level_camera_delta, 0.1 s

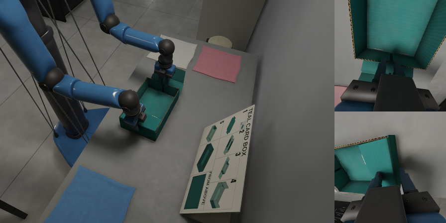R -76 846 563, 10 97 23, -38 25 -89, 50. L 38 853 822, 1 100 0, -92 0 40, 23. Base. Camera 934, 5 80 60, 100 -6 0

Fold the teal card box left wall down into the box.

R501501500500500500500 L499507501500500501497 B500500500
